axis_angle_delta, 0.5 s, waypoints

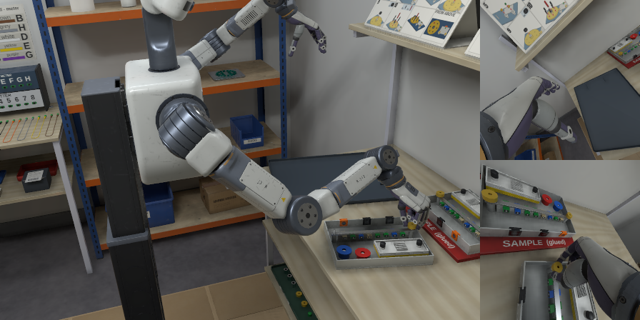R 685 -199 53, -1 1 -100, 74 -67 -1, 9, tips 16 30 125, 15 64 125, 7 44 70, -10 42 62, -22 41 56. L 551 297 464, 0 0 -100, -100 0 0, 96, tips 15 12 123, 21 -106 124, 4 -106 125, -13 -107 122, -28 -104 102. Base. Camera -8 -1138 814, 19 88 -44, 97 -23 -6

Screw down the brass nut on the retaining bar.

right position: 0.0 0.1 0.0; gripper: 1.3; thumb: -1.2 0.0 0.0; index: 1.2 0.1 0.0; middle: 0.0 0.0 0.0; little: 0.0 0.0 0.0
left position: 0.0 0.0 0.0
